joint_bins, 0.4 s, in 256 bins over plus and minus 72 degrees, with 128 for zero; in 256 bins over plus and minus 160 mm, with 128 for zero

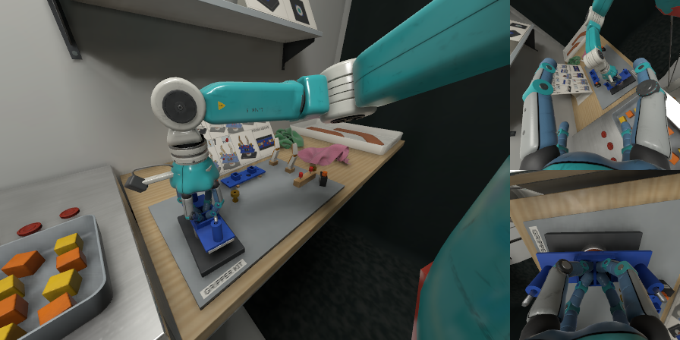R joints 55 39 -63 104 -115 92 -58, 417 -162 937, 1 -2 -100, 61 -79 3, 11, tips 0 -12 122, 10 0 122, 0 12 122, -12 0 122. L joints 51 42 -16 111 -75 77 -114, 419 92 1265, 1 -89 -46, -100 -1 0, 126, tips 0 73 123, 73 0 123, 0 -73 123, -73 0 123. Torso joints 559. Base. Head -42 28. Camera 144 -61 1181, 66 -59 -47, -67 -74 0

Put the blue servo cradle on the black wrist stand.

130 129 129 130 130 130 129 24 128 129 128 130 128 128 128 128 128 127 128 128 128 128 128 128 128 128 128 255 128 128 128 128 128 128 128 128 128 128 128 128 128 128 128 128 128 128
